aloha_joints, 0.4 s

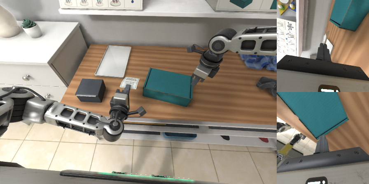R joints 99 44 -120 94 93 -64 -6, 478 -228 149, 5 2 -100, 82 -57 3, 0. L joints 51 33 -109 116 -40 -88 17, 432 74 143, 98 -10 -17, -17 2 -99, 0. Torso joints 472. Base. Head 4 54. Camera 113 5 555, 59 4 -81, 7 -100 0
[0.886, 0.568, -1.904, 2.021, -0.697, -1.541, 0.289, 0.00, 1.726, 0.761, -2.086, 1.648, 1.632, -1.115, -0.111, 0.00, 0.472, 0.000, 0.000, 0.000, 0.070, 0.944]

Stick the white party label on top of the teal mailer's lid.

[0.895, 0.284, -1.835, 1.794, -0.593, -1.497, 0.224, 0.00, 1.685, 0.717, -2.043, 1.460, 1.696, -1.122, -0.547, 0.00, 0.472, 0.000, 0.000, 0.000, 0.072, 0.943]
